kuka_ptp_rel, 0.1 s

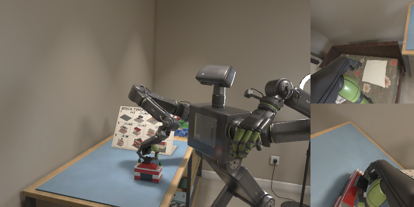R joints 114 21 -111 132 80 -100 151, 358 -110 916, 1 -1 -100, 72 -69 1, 16, tips 17 25 106, 17 67 108, 7 45 63, -10 43 56, -22 42 51. L joints 60 119 -20 123 115 -80 20, 276 403 1133, 0 0 -100, -100 0 0, 96, tips 15 12 123, 21 -106 124, 4 -106 125, -13 -107 122, -28 -104 102. Torso joints 349. Base. Camera 909 902 1410, -49 -85 -18, -87 50 3

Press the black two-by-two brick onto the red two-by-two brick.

R: PTP_REL {A1 -0.39, A2 -0.12, A3 -0.32, A4 0.01, A5 -0.48, A6 0.10, A7 0.29}
R: GRIP(0.9)
